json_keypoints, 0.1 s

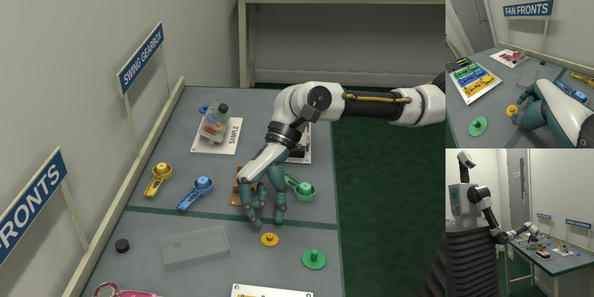R 515 -134 34, -6 61 -79, 100 9 -1, 12, tips 15 27 125, 15 66 125, 6 44 74, -10 40 66, -21 39 59. Base. Camera 663 372 585, -11 -80 -60, -98 18 -5
{"arm": {"points": [522.3, -207.9, 128.7, 499.1, -135.8, 34.3, 531.3, -132.9, 34.1], "thumb": [14.9, 27.4, 124.5], "index": [15.5, 65.7, 125.1], "middle": [5.8, 43.6, 73.9], "ring": [-10.2, 40.0, 66.2], "little": [-21.2, 39.2, 59.4]}, "base": [0.0, 0.0, 0.000]}

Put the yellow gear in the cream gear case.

{"arm": {"points": [524.3, -196.8, 116.7, 501.1, -124.7, 22.2, 533.2, -121.8, 22.0], "thumb": [15.1, 27.5, 124.5], "index": [15.2, 66.2, 125.0], "middle": [5.7, 43.6, 74.0], "ring": [-10.2, 40.0, 66.1], "little": [-20.8, 39.2, 59.6]}, "base": [0.0, -0.1, 0.000]}
